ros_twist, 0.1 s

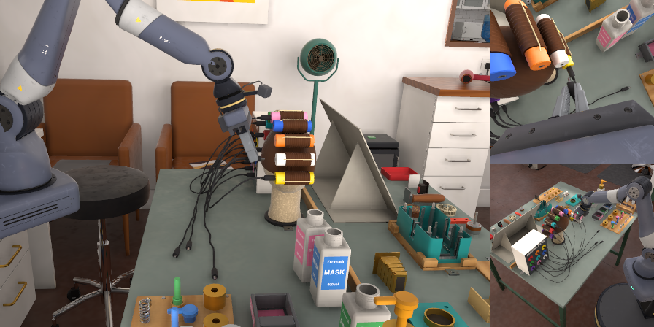R 394 -452 219, 21 -32 -92, -83 -56 1, 12. Base. Camera -439 -1042 545, 76 56 -32, 60 -80 4

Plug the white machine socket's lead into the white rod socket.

twist: {linear: {x: 0.047, y: -0.074, z: -0.004}, angular: {x: -0.02, y: -0.08, z: 0.79}}
gripper: {position: 0.000}
cmd_vel: {linear: {x: 0.000, y: 0.000}, angular: {z: 0.00}}
